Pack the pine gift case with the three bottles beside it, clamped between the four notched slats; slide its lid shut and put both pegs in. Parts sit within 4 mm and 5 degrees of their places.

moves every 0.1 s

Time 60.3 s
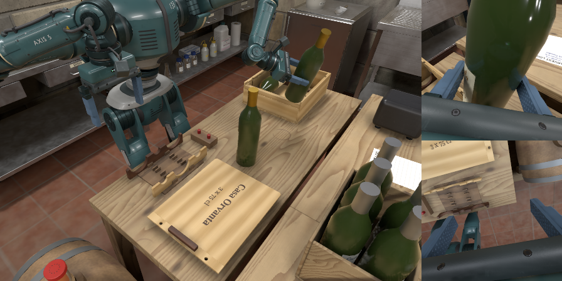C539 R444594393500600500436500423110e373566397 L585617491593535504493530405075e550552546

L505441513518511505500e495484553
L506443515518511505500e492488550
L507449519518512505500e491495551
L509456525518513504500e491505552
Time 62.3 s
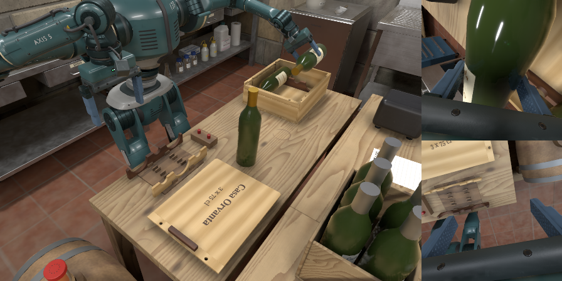C539 R444594393500600500436500423110e373566397 L610632555567572482439567542075e521583619

L499531505506507500500
L498521501
L498508498
hold
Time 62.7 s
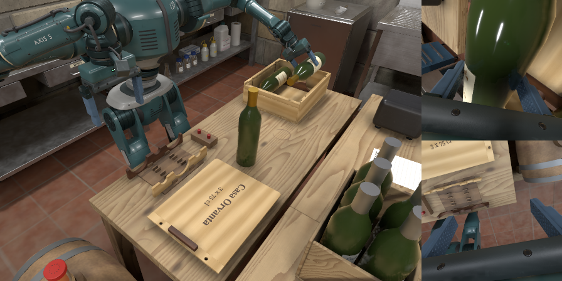C539 R444594393500600500436500423110e373566397 L610641556566573482440565546075e523581618

hold
hold
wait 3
L498494499
hold
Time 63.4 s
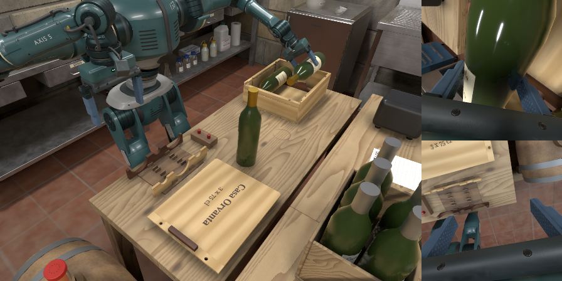C539 R444594393500600500436500423110e373566397 L610641555566573482440565546075e523581618

hold
hold
L500507502
L501518503500500498500
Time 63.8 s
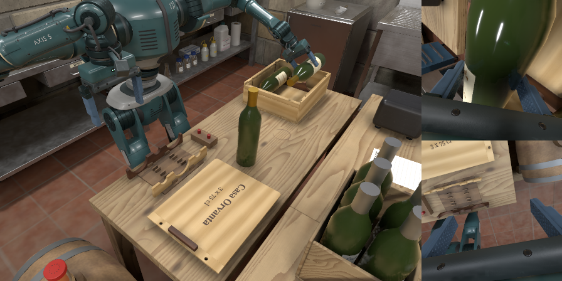C539 R444594393500600500436500423110e373566397 L610644556566573482440566546075e524581618

L501526502
L500527499
L499527499
L500526499
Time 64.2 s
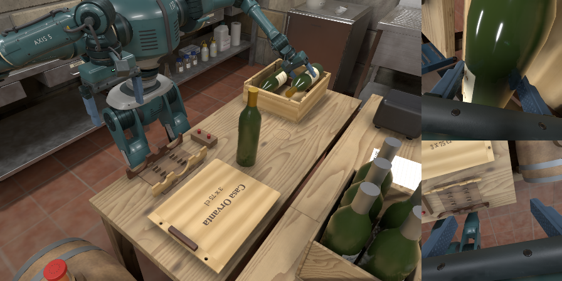C539 R444594393500600500436500423110e373566397 L611657556567572482441566547075e529579614

L501522498
L502517497e512502488
Re501501499 L502513498e509505491
L502510498e507506492
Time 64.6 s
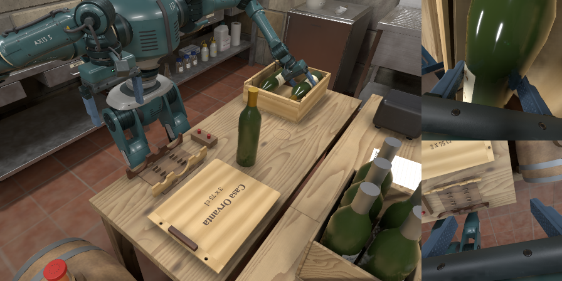C539 R444594393500600500436500423110e373566397 L613666554566572482441566547075e534580608

L501508499e503504495
L500506498e503506494
L500505499e503505496
L499504500
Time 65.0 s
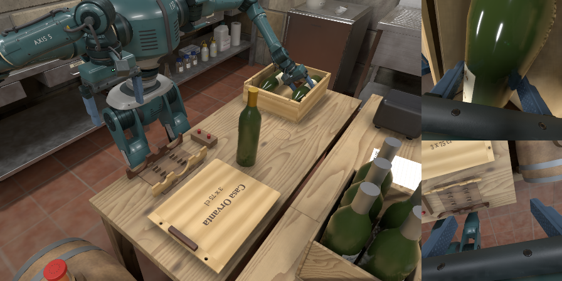C539 R444594393500600500436500423110e373566397 L613670554566572482441566547075e537582605

L500502501
L499502501
L498502501
hold
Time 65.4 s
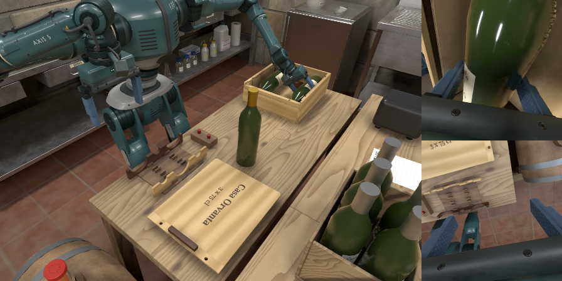C539 R443594393500600500436500423110e373566397 L613671554567572481442567547075e537582605

hold
L499498500500500499500
hold
L499498500500500500500
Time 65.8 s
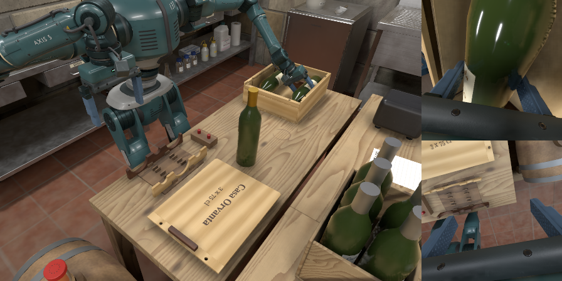C539 R443594393500600500436500423110e373566397 L613671554568571481442567547075e537582605

hold
L499497500500500499500
hold
hold
hold
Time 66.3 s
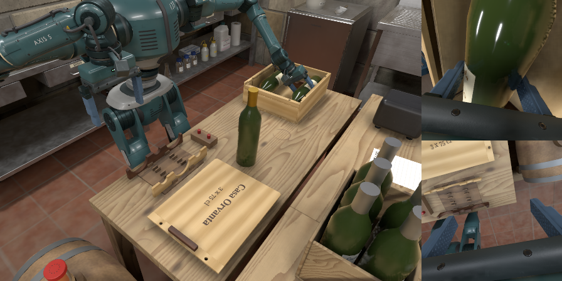C539 R444594393500600500436500423110e373566397 L613671554568571481442567546075e537582605

L500499500500500500510
L500499500500500500504
L498501501
L496501502501500501496
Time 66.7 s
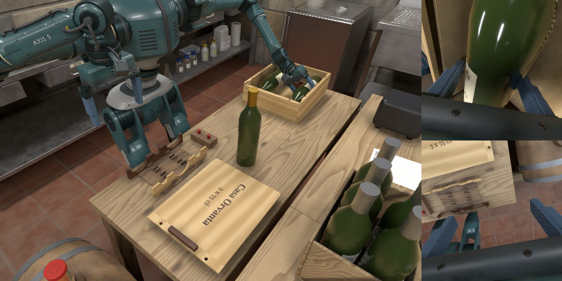C539 R443594393500600500436500423110e373566397 L613670553568571481442567546079e537582605

L492500503501499502500
L488493504
L483485505
L477474506
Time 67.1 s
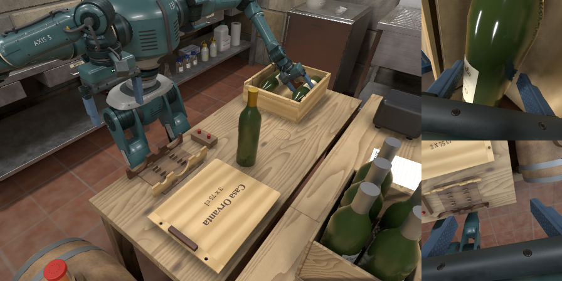C539 R443594393500600500436500423110e373566397 L609667555567572482441566546080e533581609

L476467507
L482463505
L488462501499501500530
L490460495497501501500
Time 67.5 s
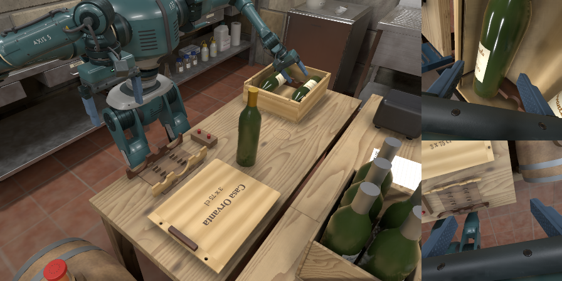C539 R443594393500600500436500423110e373566397 L601652557567572481441566546082e522578619

L488460488493501503500
L482465474486502505500e484500509
L476471462480502507500e488503507
L471477455476503509500
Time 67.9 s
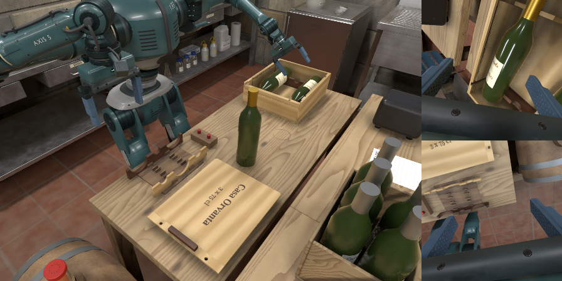C539 R443594393500600500436500423110e373566397 L593637547561572466437570535110e515578623

L468481452475504511500
L467487450476504513500
L466491448477505514500
L465495448478506515500
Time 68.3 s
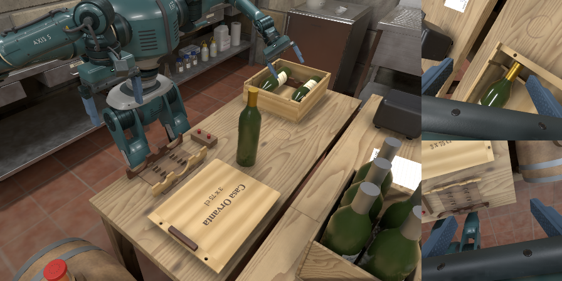C539 R443594393500600500436500423110e373566397 L579631526545564438426566514110e517578623

L464497449478506516500
L464498449478506516500
L467498454480506515500
L477498468486504511500
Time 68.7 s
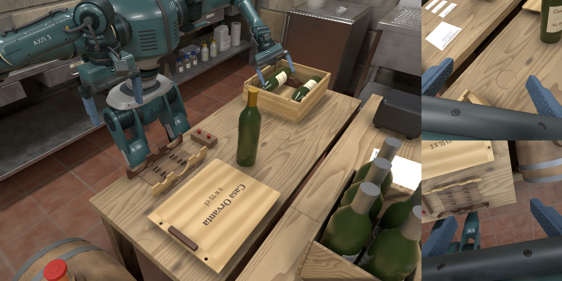C539 R443594393500600500436500423110e373566397 L563629504525550417413549503110e525578617

L487498482492502506500
L491499487495502504500
L492500488495502503500
L492500488495501503500
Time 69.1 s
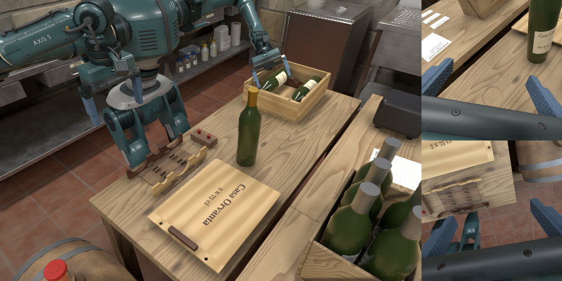C539 R443594393500600500436500423110e373566397 L559629498519544412410543501110e529579614

L492499489495501503500
L491499489495502504500
L491499488495502504500
L490500485494502505500
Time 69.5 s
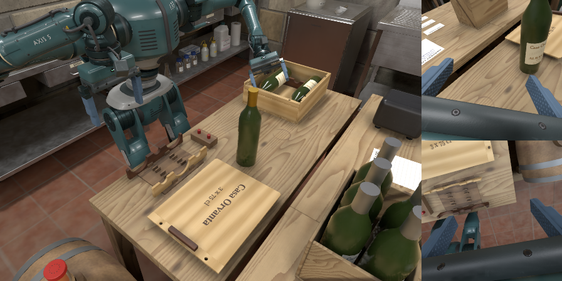C539 R443594393500600500436500423110e373566397 L555628493514537408407538500110e532579611

L486501479492503507500
L482502474490504509500
L480503472489504510500e515517480
L475506467487506513500e517525473
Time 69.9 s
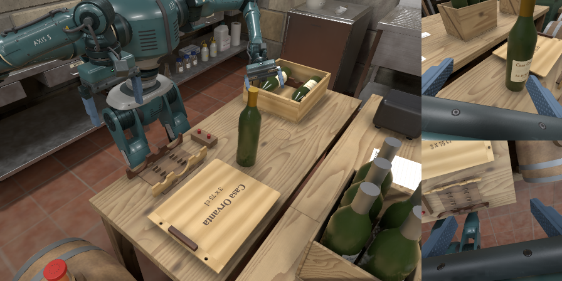C539 R443594393500600500436500423110e373566397 L548629482505525403403526501110e538584603

L471510463485509516500e521525464
L473511464486510515500
L477512470490509513500
L484509479493506509500
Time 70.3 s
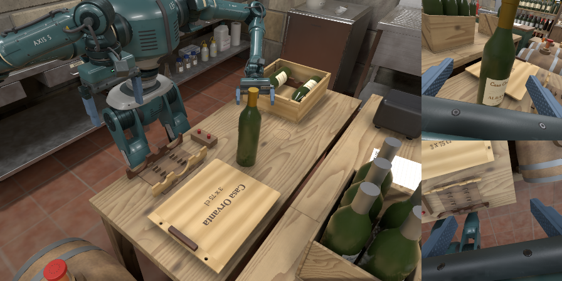C539 R443594393500600500436500423110e373566397 L537634467489505401401505512110e546593587

L489506487495504506500
L495504494497502503500
hold
L500500500
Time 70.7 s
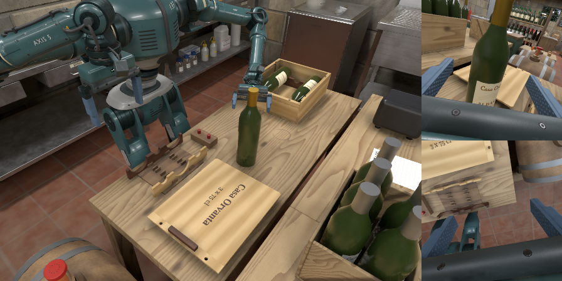C539 R443594393500600500436500423110e373566397 L534636464485499401401500515110e547597582

hold
L500501500
L500510498
L500521495
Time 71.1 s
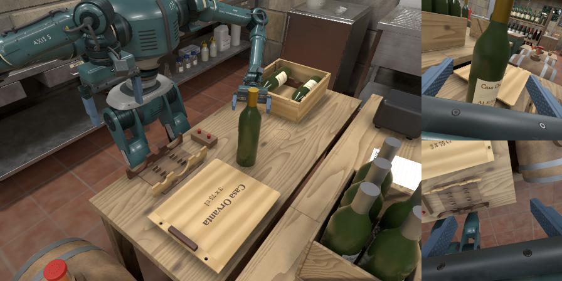C539 R443594393500600500436500423110e373566397 L534638463485500401401500515110e547597581

L499529487
L498531478
L497526474
L497519475
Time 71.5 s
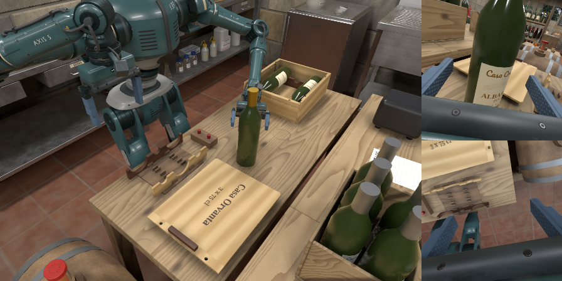C539 R443594393500600500436500423110e373566397 L533650454484499401401500516110e547606571

L497512478
L497508482
L499504490
L499501497
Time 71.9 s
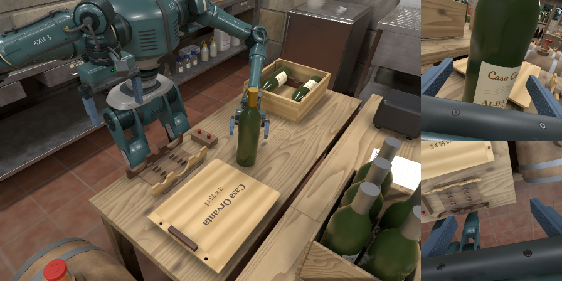C539 R443594393500600500436500423110e373566397 L532653448485500401401501515110e547610563

L500500500
L500500500500500500460
L501500500500500500460
L500500500500500500460
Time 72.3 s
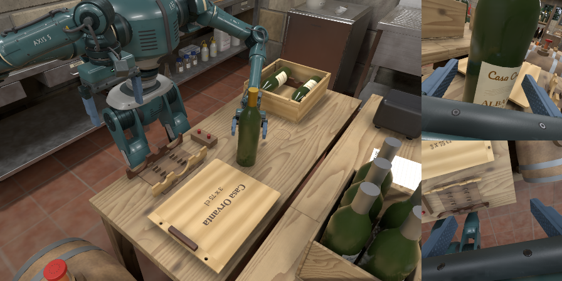C539 R443594393500600500436500423110e373566397 L532653448485500401401500515092e547610563

L500500500500500500460
L500500500500500500460
L500499500500500500460
L500499500500500500490
L500499500500500500490
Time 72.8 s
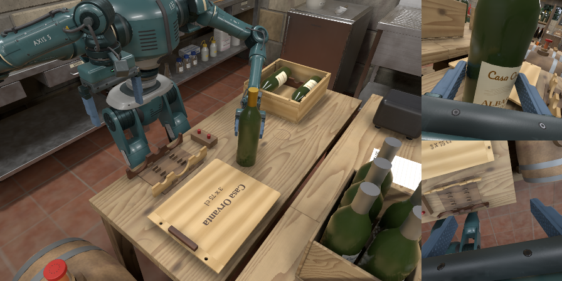C539 R443594393500600500436500423110e373566397 L532653448485500401401501515074e547610563

L500499500500500500490
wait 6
L501500501
hold
hold
L501490501
L501480501
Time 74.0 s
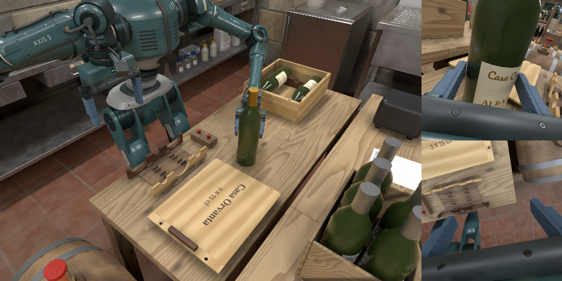C539 R444595393500600500436500423110e373566397 L532653448485502401401500515074e547610564

L500468500
L499462500498500501500
L502467505502498506500e504483514
L507470510506497510500
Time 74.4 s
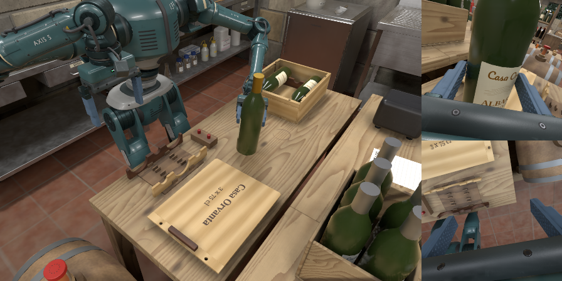C539 R443594393500600500436500423110e373566397 L533639450487506401401494513074e549603569

L509474516509497514500
L510474518511496516500
L510474519512495517500
L510474519511495517500
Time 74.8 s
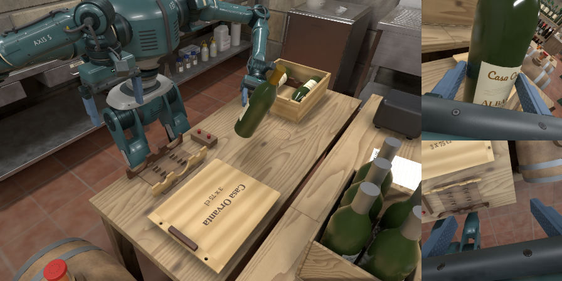C539 R443594393500600500436500423110e373566397 L537630458489523403405468503074e549594580

L509474520511495517500
L509475520512495517500
L509477521512494517500
L511481523511493517500
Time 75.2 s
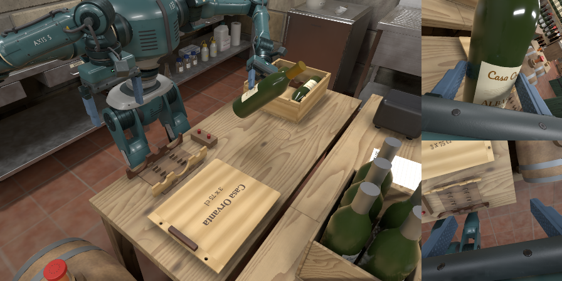C539 R443594393500600500436500423110e373566397 L542621467489540409417445486074e546585590

L513486524511492516500
L514490526512490515500
L515494528512489514500
L516497530511488514500
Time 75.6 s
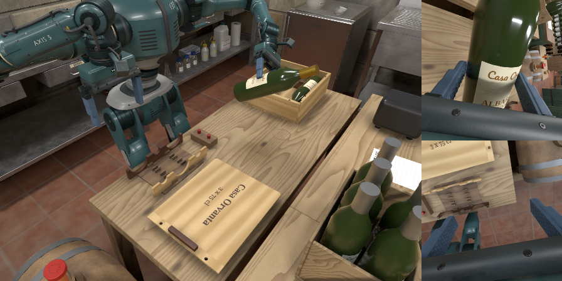C539 R444594393500600500436500423110e373566397 L547618477490553416433434466074e542580598

L517499530512488514500
L518500531512487514500
L518500531512487513500
L517500532512487513500
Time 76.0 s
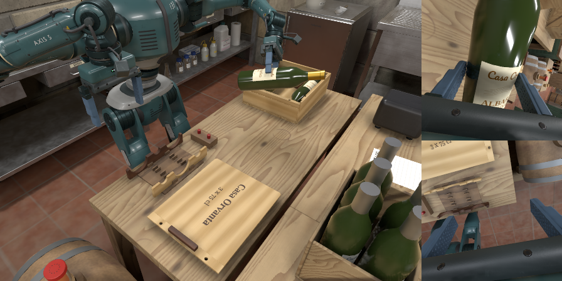C539 R444594393500600500436500423110e373566397 L554619490492567426456431443074e538578604

L517499532512486512500
L518499533512484511500
L518499533512484510500
L519499533512483510500
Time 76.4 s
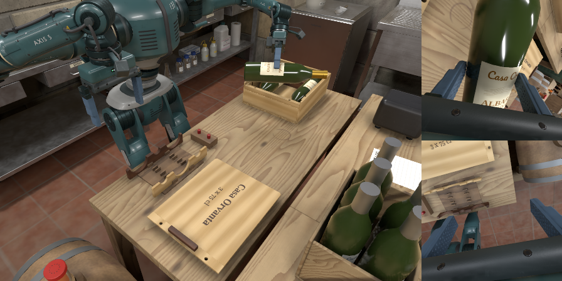C539 R444594393500600500436500423110e373566397 L561620506494580441485440421074e535577607

L518499532512483509500
L518499532512482508500
L518499533512482507500
L518500533512482507500
